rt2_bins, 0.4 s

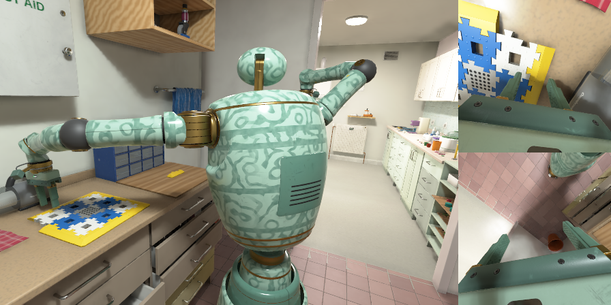R 326 -467 328, 0 0 -100, 0 100 0, 110. L 443 652 40, -8 -8 -99, 77 62 -11, 53. Base. Camera -564 515 445, 83 -50 -24, -51 -86 4

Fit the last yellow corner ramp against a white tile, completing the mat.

0 128 128 128 128 128 128 0 149 70 140 131 123 126 133 128 128 128
